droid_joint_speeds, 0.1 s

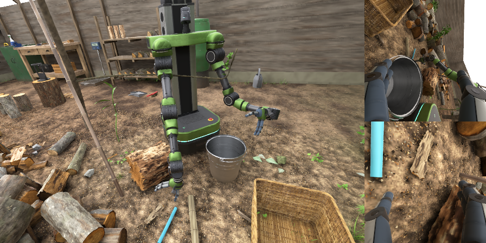R joints 18 41 13 0 -47 102, 561 -472 81, -24 -59 -78, -45 -64 62, 126, tips 0 -75 145, 12 74 147, -12 74 147. L joints 19 22 69 112 -109 71, 601 159 422, 26 -93 -27, -36 -35 86, 126, tips 0 75 145, 12 -74 147, -12 -74 147. Torso joints 49. Camera 1293 -619 1017, -81 33 -49, 42 90 -8

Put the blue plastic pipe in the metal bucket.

[0.01, -0.18, 0.41, -0.02, 0.03, 0.02, 0.00, 0.000, 0.000, 0.000, 0.000, 0.000, 0.000, 0.000, 0.000, 0.000, 0.00, 0.00, 0.01, 0.00, 0.00, 0.01, 0.00, 0.000, 0.000, 0.000, 0.000, 0.000, 0.000, 0.000, 0.000, 0.000, -0.002]
